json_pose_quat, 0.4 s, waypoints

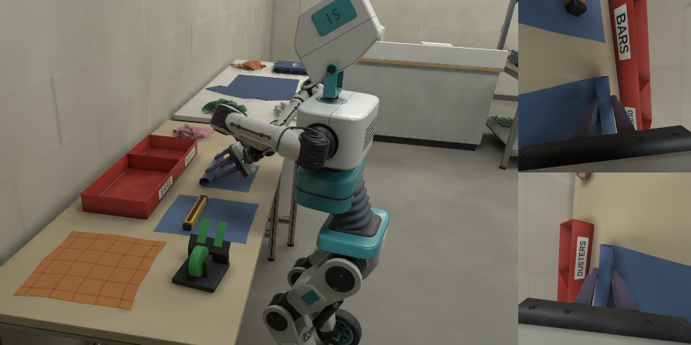R 551 -140 30, 80 22 -55, -53 -14 -83, 31. L 514 -5 30, 80 22 -55, 53 15 83, 31. Base. Camera -272 1360 770, 36 -84 -42, -91 -41 5
{"right": {"position": [0.551, -0.140, 0.030], "rotation": [0.376, -0.700, 0.535, -0.287], "gripper": 0.031}, "left": {"position": [0.514, -0.005, 0.030], "rotation": [0.286, 0.534, 0.701, 0.377], "gripper": 0.031}, "base": [0.000, 0.000, 0.000]}

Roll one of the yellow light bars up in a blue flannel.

{"right": {"position": [0.551, -0.140, 0.031], "rotation": [0.381, -0.698, 0.532, -0.291], "gripper": 0.046}, "left": {"position": [0.514, -0.005, 0.032], "rotation": [0.287, 0.531, 0.699, 0.382], "gripper": 0.046}}
